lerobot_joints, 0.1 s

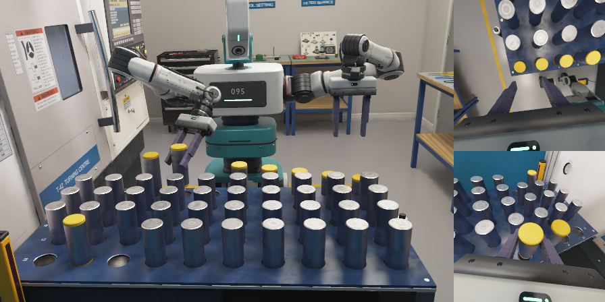R joints 123 25 -113 137 71 -100 138, 429 -184 118, 66 -38 -65, -49 -87 0, 50. L joints 133 67 -108 106 -67 107 -140, 387 349 192, 0 0 -100, 0 -100 0, 70. Torso joints 383. Camera 1624 85 579, -94 -9 -34, -8 100 -4
{"right_j1.pos": 122.9, "right_j2.pos": 24.8, "right_j3.pos": -113.1, "right_j4.pos": 137.3, "right_j5.pos": 70.8, "right_j6.pos": -100.1, "right_j7.pos": 137.6, "right_grip.pos": 39, "left_j1.pos": 133.5, "left_j2.pos": 66.7, "left_j3.pos": -107.6, "left_j4.pos": 105.7, "left_j5.pos": -67.2, "left_j6.pos": 107.0, "left_j7.pos": -140.1, "left_grip.pos": 54, "t1.pos": 383.2}

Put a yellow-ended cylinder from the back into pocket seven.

{"right_j1.pos": 121.8, "right_j2.pos": 24.1, "right_j3.pos": -113.4, "right_j4.pos": 137.7, "right_j5.pos": 69.9, "right_j6.pos": -100.6, "right_j7.pos": 139.0, "right_grip.pos": 28, "left_j1.pos": 133.5, "left_j2.pos": 66.9, "left_j3.pos": -107.6, "left_j4.pos": 105.9, "left_j5.pos": -67.3, "left_j6.pos": 107.0, "left_j7.pos": -140.1, "left_grip.pos": 54, "t1.pos": 383.8}
